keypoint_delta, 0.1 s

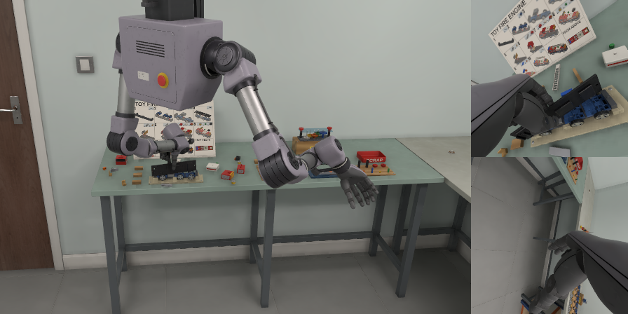R 435 742 1369, 34 76 -55, 57 30 76, 96, tips 15 -12 123, 26 105 124, 5 106 125, -16 106 122, -40 102 103. L -267 859 1912, 0 100 0, 34 0 -94, 14, tips 15 -32 125, 22 -61 125, 5 -62 126, -11 -40 66, -27 -38 60. Base. Camera 934, 1 39 92, 100 -2 0

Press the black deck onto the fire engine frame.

L500500500498500504501500496t500497500i500502500m500503500r500500499l500500500 B500500500
